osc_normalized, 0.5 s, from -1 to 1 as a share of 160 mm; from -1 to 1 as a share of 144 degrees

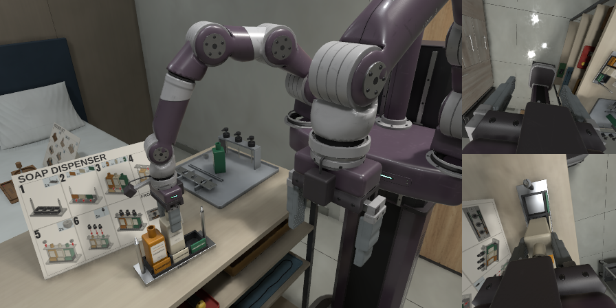R 455 -346 135, 0 0 -100, 9 100 0, 48. L 468 122 383, 0 0 -100, 0 -100 0, 94. Base. Camera 795 290 692, -60 -66 -45, -73 69 -4

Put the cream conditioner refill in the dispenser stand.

[0.000, 0.004, -0.136, 0.000, 0.000, 0.000, 0.20, 0.002, 0.000, -0.001, 0.000, 0.000, 0.000, -1.00, 0.000, 0.000, 0.000]
